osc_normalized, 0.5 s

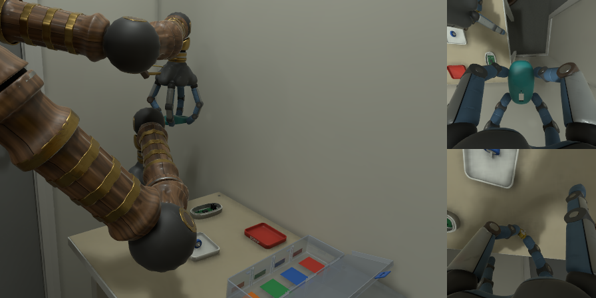R 529 86 838, 0 0 -100, -84 54 0, 18, tips 0 -18 178, 126 0 173, 0 19 177, -115 0 177. L 706 268 1078, 0 0 -100, -73 68 0, 73, tips 0 47 178, 47 -1 179, 0 -46 178, -46 0 178. Camera 130 -756 1366, 58 75 -31, 81 -59 7

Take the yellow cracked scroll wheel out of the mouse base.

[0.000, -0.002, -0.056, 0.000, 0.000, 0.000, 0.96, 0.000, -0.037, 0.021, -0.013, 0.000, 0.014, 0.000, 0.056, 0.034, 0.000, 0.000, 0.000, 0.000, 0.000, 0.000, 0.000, 0.000, 0.000, 0.41, 0.000, 0.000, 0.000, 0.000, 0.000, 0.000, 0.000, 0.000, 0.000, 0.000, 0.000, 0.000]
